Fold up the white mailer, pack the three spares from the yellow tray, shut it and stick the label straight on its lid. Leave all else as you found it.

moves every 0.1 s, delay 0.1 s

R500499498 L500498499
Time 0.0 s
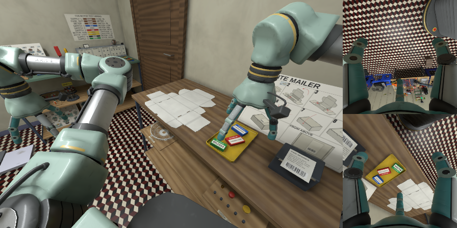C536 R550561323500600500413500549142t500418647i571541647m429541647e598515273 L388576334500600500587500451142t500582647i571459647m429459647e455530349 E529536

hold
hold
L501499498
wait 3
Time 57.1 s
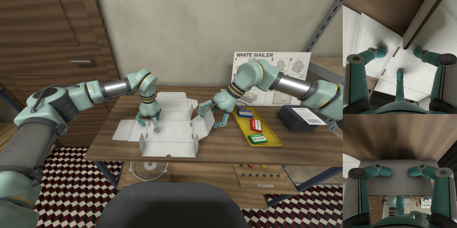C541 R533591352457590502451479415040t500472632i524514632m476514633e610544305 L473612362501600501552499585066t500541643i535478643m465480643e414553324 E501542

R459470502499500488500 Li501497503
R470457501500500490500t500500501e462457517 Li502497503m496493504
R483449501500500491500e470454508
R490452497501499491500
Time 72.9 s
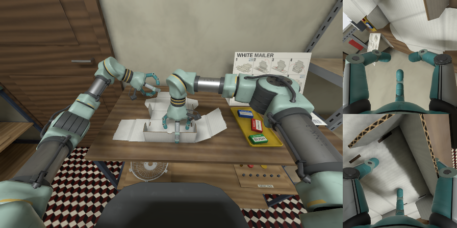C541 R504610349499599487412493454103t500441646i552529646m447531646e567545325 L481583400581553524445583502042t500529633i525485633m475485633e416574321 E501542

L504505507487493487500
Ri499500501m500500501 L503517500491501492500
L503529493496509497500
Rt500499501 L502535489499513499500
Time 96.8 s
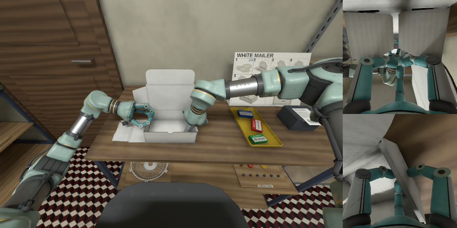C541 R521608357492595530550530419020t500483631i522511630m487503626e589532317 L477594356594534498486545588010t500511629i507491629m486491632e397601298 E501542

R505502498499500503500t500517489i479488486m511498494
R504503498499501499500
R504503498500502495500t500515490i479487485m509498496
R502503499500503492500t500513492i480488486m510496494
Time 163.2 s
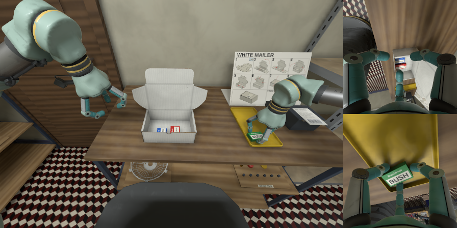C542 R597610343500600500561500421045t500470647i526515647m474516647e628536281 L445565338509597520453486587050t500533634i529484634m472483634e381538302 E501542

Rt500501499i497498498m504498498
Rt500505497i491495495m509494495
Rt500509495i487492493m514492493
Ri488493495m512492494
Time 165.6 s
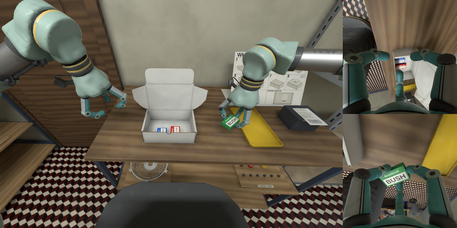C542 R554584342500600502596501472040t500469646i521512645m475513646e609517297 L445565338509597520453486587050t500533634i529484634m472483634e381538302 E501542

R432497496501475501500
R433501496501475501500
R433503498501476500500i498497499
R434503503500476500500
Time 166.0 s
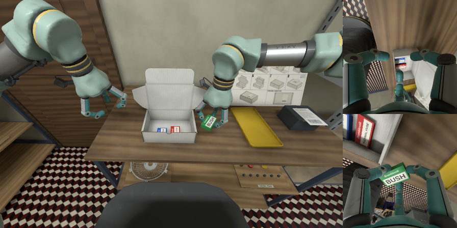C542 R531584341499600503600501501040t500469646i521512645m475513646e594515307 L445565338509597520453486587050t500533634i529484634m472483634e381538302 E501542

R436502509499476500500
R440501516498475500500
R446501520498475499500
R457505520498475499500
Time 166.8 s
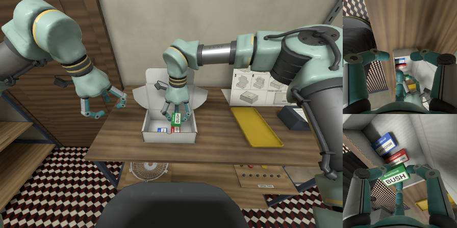C542 R503587350501600500587500549040t500469646i521512645m475513646e565518319 L446565337510597520453486587050t500533634i529484634m472483634e382538302 E501542

hold
hold
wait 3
R502498499
hold
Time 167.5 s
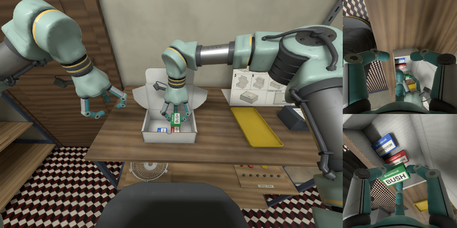C542 R503587351501600500587500549040t500469646i522512645m475513646e565518319 L445565337510597520453486587050t500533634i529484634m472483634e381538302 E501542

hold
hold
R502512498
R501526498
R501539498
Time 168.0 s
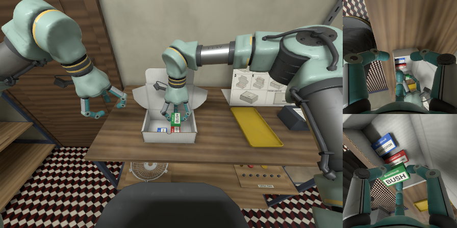C542 R503589351501600500587500549040t500469646i522512645m475513646e565520319 L445565337510597520453486587050t500533634i529484634m472483634e381538302 E501542

R501543499
R501538499
R501529499
R501518498t499511496i499497500
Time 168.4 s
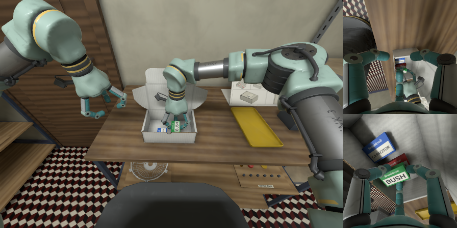C542 R503603351501600500587500549040t500469646i522512645m475513646e565528322 L445565337510597520453486587050t500533634i529484634m472483634e381538302 E501542

R501511498
hold
hold
hold
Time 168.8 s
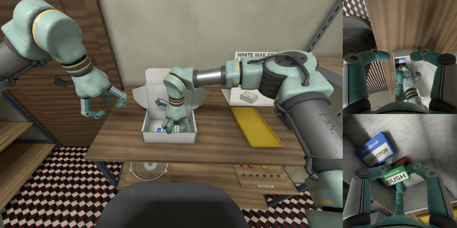C542 R503607351501600500587500549040t500470646i523511646m475514646e565530322 L445565337510597520453486587050t500533634i529484634m472483634e381538302 E501542

R501499499
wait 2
Lt500502502i502498502m498499502
Lt500513509i511493509m489494509
Lt500526513i526485514m474485514
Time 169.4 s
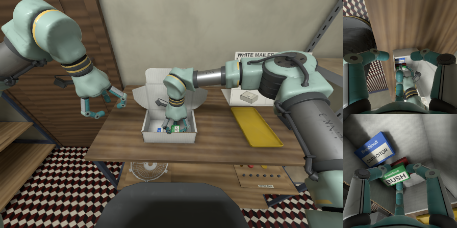C542 R503607351501600500587500549040t500470646i523511646m475514646e565530322 L445565337510597520453486587058t500537637i532482637m468481637e381538302 E501542

Lt500537510i536479510m464480510
Lt500531504i531482503m469483503
Ri498499499 Lt500523499m482490499
hold
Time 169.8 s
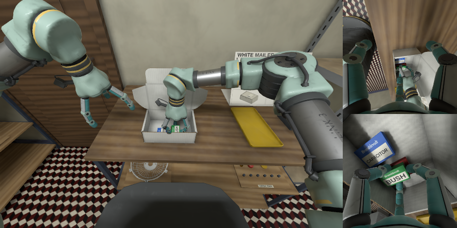C542 R503607351501600500587500549040t500470646i523511646m475514646e565530322 L445565337510597520453486587142t500576647i569460647m431460647e381538302 E501542

hold
hold
hold
hold
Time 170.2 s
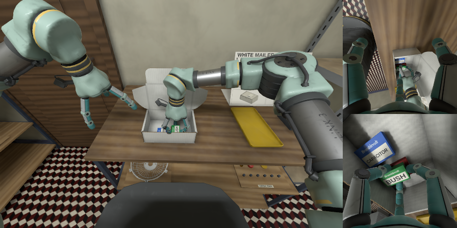C542 R503607351501600500587500549040t500470646i523512646m475514646e565530322 L445565337510597520453486587142t500582646i571459646m429459647e381538302 E501542

R501497499t500505499i499499500m505494498 L502496507498498492500t500489500i492504500m507504500
R501495499t500501500i500500501m501500500 L503493515497496485500t500487500i489506500m511506500
R501488499t500499500i501501500m499501500 L503490523496495479500t500489500i490506500
R500479499t500498500i502502500m497501500 L502488527495495477500t500493500i490506500m509505499
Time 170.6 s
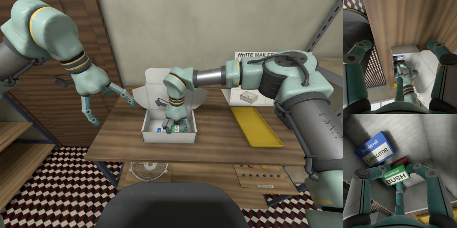C542 R503606351501600500587500549042t500469646i523512646m474515646e565530322 L446564340519597518450493586127t500571647i562464647m438464647e381540302 E501542

R501464499t500496500i504502500m496501500 L502487529495495476500t500495500i490506500m509505500
R501452499t500496500i504502500 L502487530494494476500t500495500i490506500m510506500
R501451499t500498500i506504500m497502500 L503488529494494476500t500494500i490506500m510506500e506525508
R501458499i505504500 L503489527494495477500t500493500i490506500m510506500
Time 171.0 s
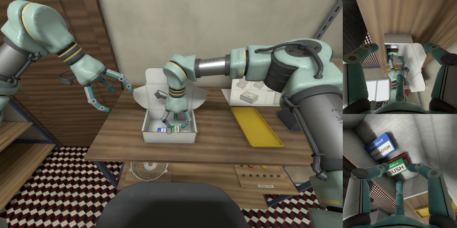C542 R503593351500600500587500549051t500464646i527515646m470516646e565521320 L448560351546588513445516582102t500563647i549472647m450471647e381549303 E501542

R501473498 L502492519496497483500t500492500i490506500m510506500
Rt500499500m499501500 Lt500492500i490506500m510506500
Ri501501500 Lt500492500i490506500m510506500
Lt500492500i490506500m511506500
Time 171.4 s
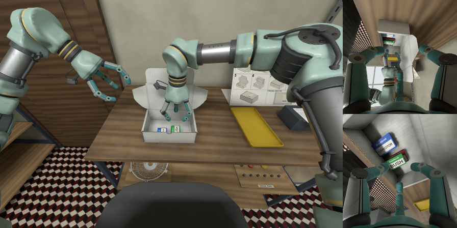C542 R503586350501600500587500549056t500464646i531518646m469518646e565517318 L448558356558580512446527580077t500553647i537479647m462478647e382553304 E501542

Lt500491500i489506500m511506500
Lt500488500i489506500m511506500
Lt500488500i489506500m511506500
Lt500488500i489506500m511506500
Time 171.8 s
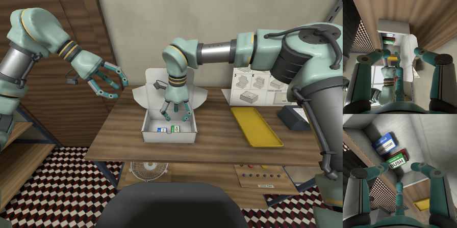C542 R503586350501600500587500549056t500463646i531518646m469518646e565517318 L448558356558580512446527580049t500539647i524486647m475485647e382553304 E501542

Lt500488500i489506500m511506500
R501499499 Lt500488500i495503500m505503500
Lt500488500i495503500m505503500
Lt500488500m504502500
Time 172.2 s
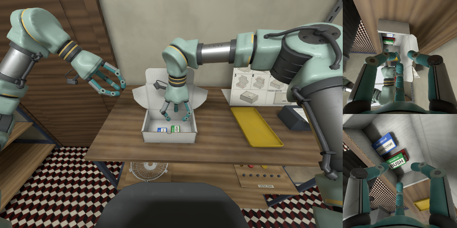C542 R503586350501600500587500549056t500463646i531518646m469518646e565517318 L448558356558580512446527580025t500524647i516491647m484490647e382553304 E501542

R501499499500503501500t500505500i495498500m505497500 L502498502499499498500t500495498i491506496m509505496
R501499497501510501500t500511500i490494500m510494500 L503495511497498491500t500500499i499501500m502501500
R501499494503517502500t500511500i490494500m510494500 L505493521494497484500t500495498i495503497m505503497
R501499489504522502500t500511500i490494500m510494500 L506491529493496479500t500486495i487507492m513508492
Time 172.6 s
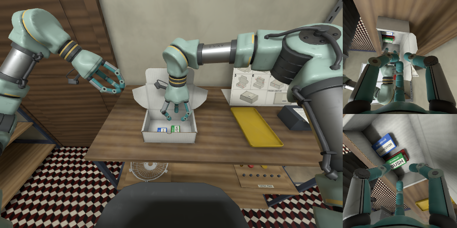C542 R503586350500600501591500541039t500473646i524514647m476513647e566517318 L449556360564576510447534578013t500518645i511494646m489493646e384555305 E501542

R501499486505524502500t500511500i490494500m510494500 L508492532492496477500t500480490i478512484m522513484
R501498483505524503500t500505498i493496497m507496497 L509492533492497477500t500503502i506496503m494496503
R501498481505524503500t500501500i499500500m501500500 L510494531491497477500
R501498481505524504500t500502499i496498498m504498498 L510495527491498477500t500506504i508494504m492495504
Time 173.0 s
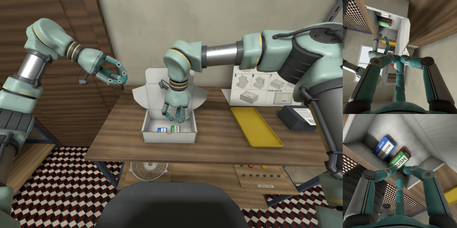C542 R503586346498600506598501518019t500481645i515508645m485508645e569517317 L452554369580560507455552573003t500511644i507496644m492496643e388558308 E501542

R502498482504524504500t500515494i483490491m518490491 L510498521490498477500m496498502
R502498485504524504500t500499501i501501501m499501501 L508500511490498477500i502499501
R501498487503524504500t500499501i501501501m499501501 L507502502489498477500
R501498491503525504500t500507497i490495495m510495495 L506504493488499477500
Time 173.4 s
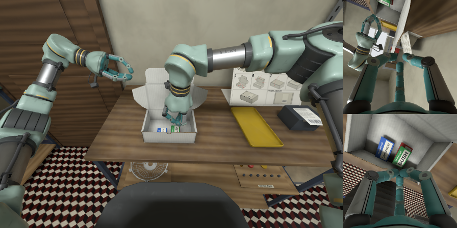C542 R503586341496599513599505488011t500484645i511507644m489506644e573516316 L455553376594535502472572563015t500516647i514492647m487493646e395566312 E501542

R501498494502525505500t500499501i503502502m497502502 L506504489488500477500
R502498498502524505500t500505498i493496497m507496497 L505503491488501478500
R502498500501524505500t500495503i506504504m493504504 L505501495490501480500
R502498502501524505500i505503503 L504500498493501486500
